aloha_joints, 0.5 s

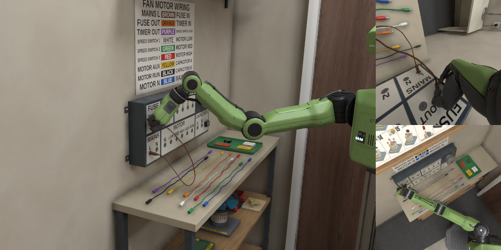R joints 71 22 59 -89 -89, 706 -474 278, 25 -81 -53, 66 54 -52, 9, tips 18 30 107, 18 63 108, 7 44 68, -10 41 62. Torso joints 664. Base. Camera 1205 846 647, -42 -87 -25, -90 43 2
[1.241, 0.391, 1.032, -1.560, -1.548, 0.09, 0.018, 0.030, 0.107, 0.018, 0.063, 0.108, 0.007, 0.044, 0.068, -0.010, 0.041, 0.062, 0.664, 0.000, 0.000, 0.000]

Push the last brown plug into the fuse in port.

[1.221, 0.391, 1.066, -1.579, -1.549, 0.00, 0.018, 0.035, 0.106, 0.019, 0.057, 0.108, 0.007, 0.043, 0.074, -0.010, 0.040, 0.067, 0.664, 0.000, 0.000, 0.000]
